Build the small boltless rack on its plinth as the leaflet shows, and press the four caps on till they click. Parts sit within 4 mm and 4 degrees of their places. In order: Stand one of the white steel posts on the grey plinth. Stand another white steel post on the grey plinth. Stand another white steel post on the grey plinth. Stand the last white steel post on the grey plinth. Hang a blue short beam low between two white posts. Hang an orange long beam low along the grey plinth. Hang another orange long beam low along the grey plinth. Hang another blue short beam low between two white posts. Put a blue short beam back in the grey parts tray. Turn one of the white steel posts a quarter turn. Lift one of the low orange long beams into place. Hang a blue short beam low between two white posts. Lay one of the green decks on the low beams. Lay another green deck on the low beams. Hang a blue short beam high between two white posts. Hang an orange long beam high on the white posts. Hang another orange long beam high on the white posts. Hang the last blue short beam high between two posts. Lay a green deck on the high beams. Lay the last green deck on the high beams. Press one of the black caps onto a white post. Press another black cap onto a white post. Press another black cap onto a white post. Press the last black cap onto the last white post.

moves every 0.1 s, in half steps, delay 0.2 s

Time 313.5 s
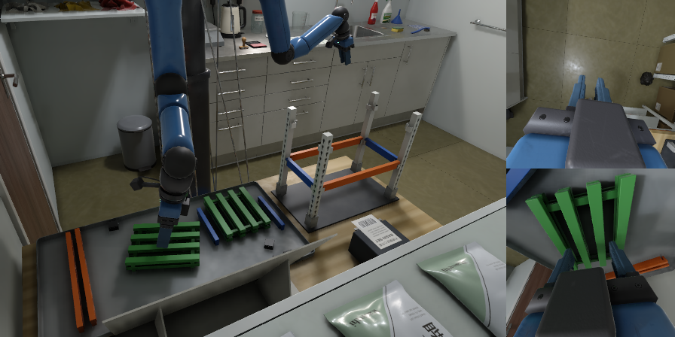C534 R449667418476597497512500401068e444597496 L617623673534592519544503410021e535601623

hold
hold
hold
hold
R502508499
R502518499
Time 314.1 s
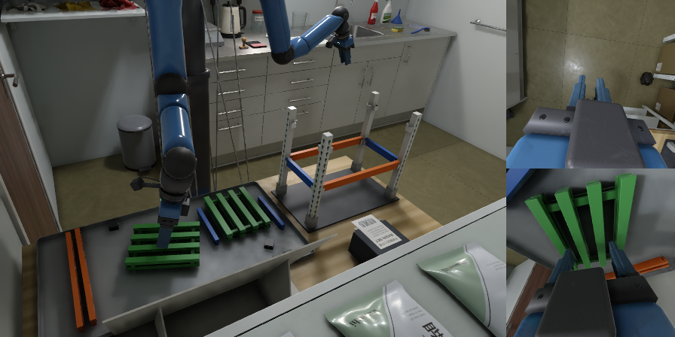C534 R449668417476597497512500401068e444597496 L617623673534592519544503410021e535601623

R500520500
R500520500
R500518500
R500516500
R500510500
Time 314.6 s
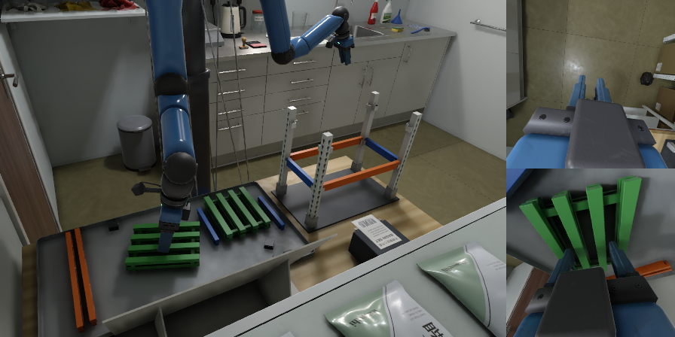C534 R449672417476597497512500401068e445596495 L617623673534592519544503410021e535601623

R500506500500500500460
R500504500500500500460
R500502500500500500460
R500500500500500500460
R500498500500500500490
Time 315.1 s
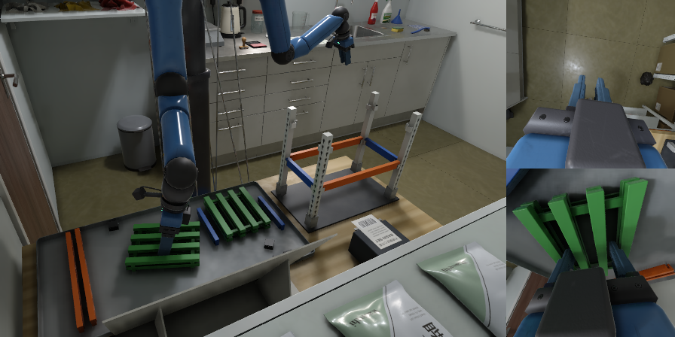C534 R449675417476597497512500401058e445596494 L617623673534592519544503410021e535601623

R500498500500500500490
R500496500500500500490
R500478500
R502454499
R521432499497502497500
R545418496495504491500
